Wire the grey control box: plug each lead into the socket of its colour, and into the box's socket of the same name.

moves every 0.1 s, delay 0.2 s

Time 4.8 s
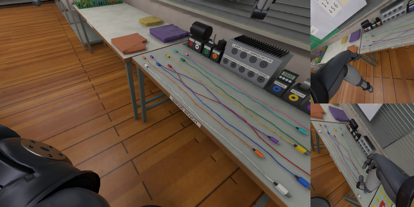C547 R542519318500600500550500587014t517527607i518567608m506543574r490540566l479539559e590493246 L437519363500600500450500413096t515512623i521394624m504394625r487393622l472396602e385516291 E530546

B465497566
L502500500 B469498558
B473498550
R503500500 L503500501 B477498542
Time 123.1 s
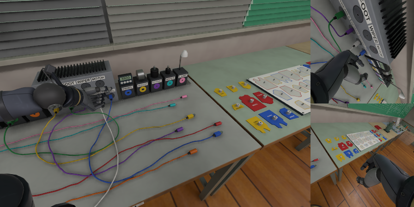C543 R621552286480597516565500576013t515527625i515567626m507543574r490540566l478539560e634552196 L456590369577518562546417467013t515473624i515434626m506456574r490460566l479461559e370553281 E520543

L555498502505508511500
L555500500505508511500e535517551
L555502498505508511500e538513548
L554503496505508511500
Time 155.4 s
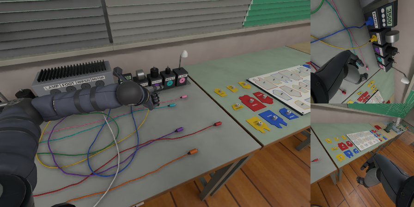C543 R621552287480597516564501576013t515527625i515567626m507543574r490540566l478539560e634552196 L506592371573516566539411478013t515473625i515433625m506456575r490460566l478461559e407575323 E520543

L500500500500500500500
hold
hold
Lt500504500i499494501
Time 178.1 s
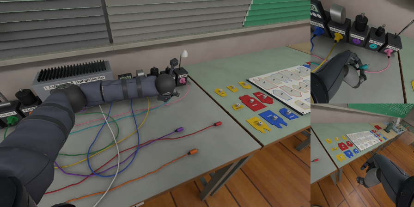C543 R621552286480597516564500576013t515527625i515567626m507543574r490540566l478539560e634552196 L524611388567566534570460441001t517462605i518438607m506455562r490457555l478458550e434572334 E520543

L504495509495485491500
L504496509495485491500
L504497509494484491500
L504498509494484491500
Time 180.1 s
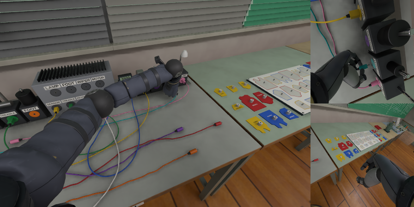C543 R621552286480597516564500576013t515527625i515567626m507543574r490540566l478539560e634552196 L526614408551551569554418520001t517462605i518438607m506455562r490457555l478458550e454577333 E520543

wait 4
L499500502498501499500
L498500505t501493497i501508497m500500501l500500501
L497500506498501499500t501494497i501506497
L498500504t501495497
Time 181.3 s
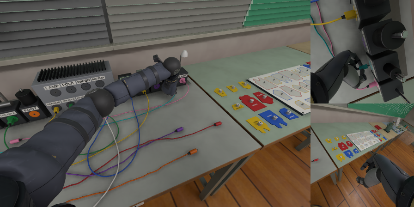C543 R621552286480597516564500576013t515527625i515567626m507543574r490540566l478539560e634552196 L525614410553552567553418522001t517463605i518438607m506455563r490457556l478458551e454576333 E520543

Lt501495498
Lt501494497i501506497
Lt501493497i501507497
Lt502492496i502508496
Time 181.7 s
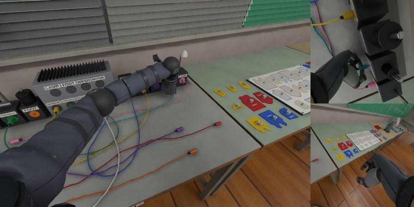C542 R621552286480597516564500576013t515527625i515567626m507543574r490540566l478539560e634552196 L525614411553552567553418522001t517463605i518438607m506455563r490457556l478458551e455576334 E520543

Lt502491496i502509496
hold
hold
hold
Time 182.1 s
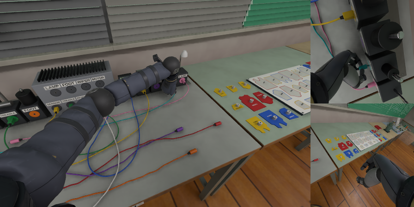C542 R621552286480597516564500576013t515527625i515567626m507543574r490540566l478539560e634552196 L525614411553552567553418522001t517463605i518438607m506455563r490457556l478458551e455576334 E520543

L497499505t502488494i502512494r500500501
L496499507499499499500t504481487i504519488m500500501r500501501l501501501
L495499508498498499500t505476483i505523484
L495499509i505524483l501500500
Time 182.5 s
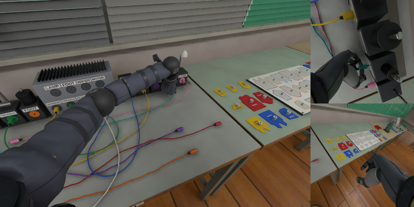C542 R621552286480597516564500576013t515527625i515567626m507543574r490540566l478539560e634552196 L525614412553552567553418522001t516462605i519438608m506455563r490457556l478458551e455576334 E520543

L493499510499499500500t505476483m500500499r500499499
L492499511499498500500
L491499513499498499500
L491499514
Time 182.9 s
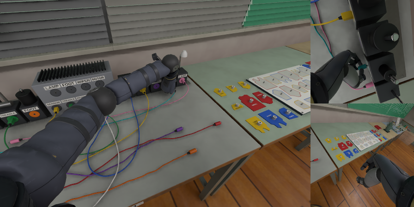C542 R621552287480597516564500576013t515527625i515567626m507543574r490540566l478539560e634552197 L524614413552554566552418525000t515461605i518438608m506455563r490457556l478458551e456575334 E520543

L493499511500499500500
hold
hold
hold
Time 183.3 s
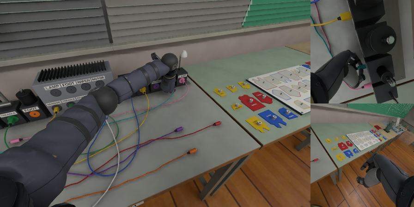C542 R621552287480597517564500576013t515527625i515567626m507543574r490540566l478539560e634552197 L523614415552554566551418527000t514461605i518437608m506455563r490457556l478458551e457574335 E520543

L496499506
L499500502t506484489i504520488m500501503r500501502l500501501
L499500502t504498498i501508496m500501506r500501503l501503503
Lt503508502i499499499m500502508r500502508l501502507
R500500499 L499499503t503510503i499498500m500501508r500502507
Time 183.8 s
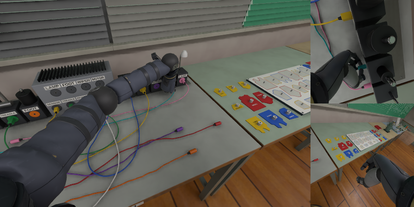C542 R621552286480597516564500576013t515527625i515567626m507543574r490540566l478539560e634552196 L524614414551554567551418527000t515461605i518438608m506455563r490457556l478458551e457574334 E520543

L501499502t502510503i500497501m500500503l500500504
Lt501504500m500500502r500500502
Lt500500499m500499502r500500502l500500501
L500499499t499500499i499498500l500500501
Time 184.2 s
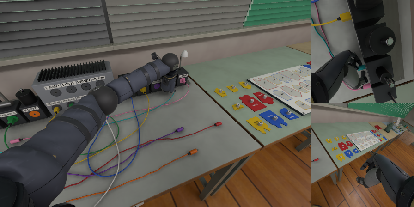C543 R621552286480597516565500576013t515527625i515567626m507543574r490540566l478539560e634552196 L524614414551554567551418527011t518472608i518435608m506457572r490460565l479461558e458574334 E520543

L496495494
L493490488500501500500t499502500i499498500
L495487484501505503500
L500486483503509506500t500501500i500500499
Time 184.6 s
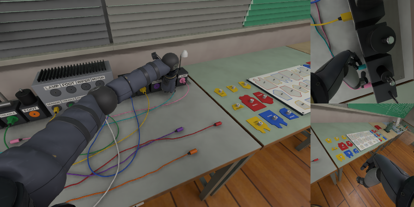C543 R621552286480597516564501576013t515527625i515567626m507543574r490540566l478539560e634552196 L523613413551554567551418527012t517472606i517433608m506456574r490460566l479461559e456574334 E520543

R500500501 L505487482505512508500
L508490480505514509500i500501500
L511493479505515510500
L514495478506515510500
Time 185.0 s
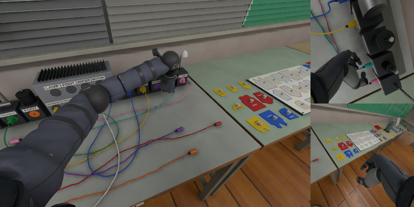C543 R621552286480597516564500576013t515527625i515567626m507543574r490540566l478539560e634552196 L523607406555555563560421517014t517473606i517432607m506456574r490460566l479461560e450573335 E520543

L516496476506515510500
L518497475506516510500
L520499474505516509500
L522500473505515509500
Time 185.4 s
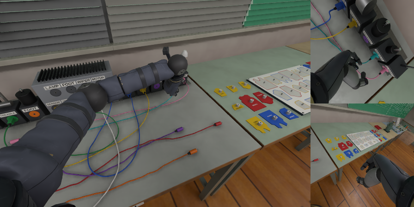C543 R621552286480597516564501576013t515527625i515567626m507543574r490540566l478539560e634552196 L529605396560558555572431495014t517473606i517433608m506456574r490460566l479461560e449572335 E520543

L523501472506515510500
L523503472506516510500
L524504473505516510500
L524504473505515510500
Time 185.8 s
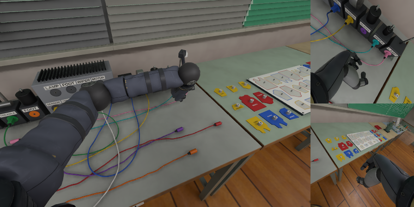C543 R621552286480597516564501576013t515527625i515567626m507543574r490540566l478539560e634552196 L538605384563563546577443472014t517473606i517433608m506456574r490460566l479461560e453571335 E520543

L524505473506515509500
L524506474506515509500
L523506475505515510500
L523506476506516510500
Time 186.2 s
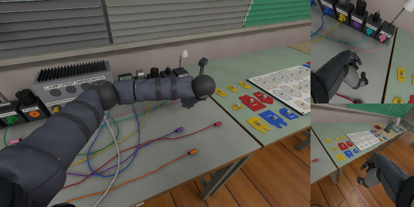C543 R621552286480597516564501576013t515527625i515567626m507543574r490540566l478539560e634552196 L549607371563569537576458450014t517473606i517433608m506456574r490460566l479461560e460569334 E520543

L522507477506516510500
L520507479505515510500
L518507482505515509500
L517508484506515509500
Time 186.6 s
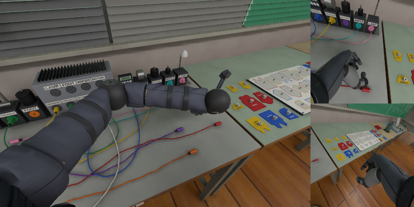C543 R621552286480597516564500576013t515527625i515567626m507543574r490540566l478539560e634552196 L559610361559575529567474430014t517473606i517433608m506456574r490460566l479461560e468568333 E520543

L515507485506516510500
L512507488506515510500
L509507491505514509500
L506508494504513508500
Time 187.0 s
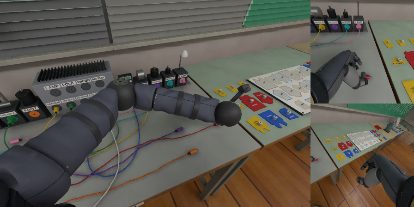C543 R621552286480597516564500576013t515527625i515567626m507543574r490540566l478539560e634552196 L566614353554581522551490415014t517473606i517433608m506456574r490460566l479461560e474566331 E520543

L503507497503508504500
L500505499501503501500
L500503500
hold
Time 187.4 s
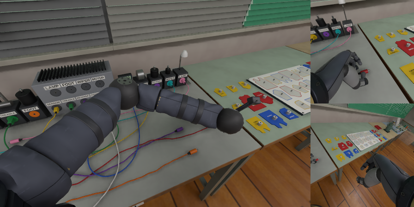C543 R621552286480597516564500576013t515527625i515567626m507543574r490540566l478539560e634552196 L569617350548586519536500407014t517473606i517433608m506456574r490460566l479461560e477565331 E520543

hold
hold
hold
L499507500
L499513501
